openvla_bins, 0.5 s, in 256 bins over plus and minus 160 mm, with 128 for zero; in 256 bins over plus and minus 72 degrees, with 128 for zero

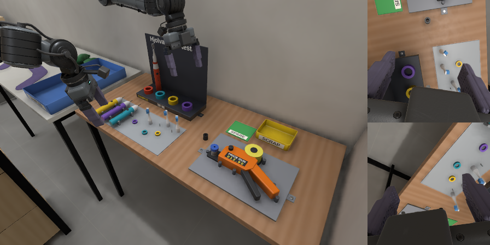R -270 -35 682, 25 68 69, -15 -67 73, 94. L 9 -191 735, 23 88 42, -84 40 -37, 94. Base. Camera 606, -4 -77 -64

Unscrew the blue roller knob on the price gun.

133 128 131 132 142 141 255 128 128 128 128 128 128 255 128 128 128
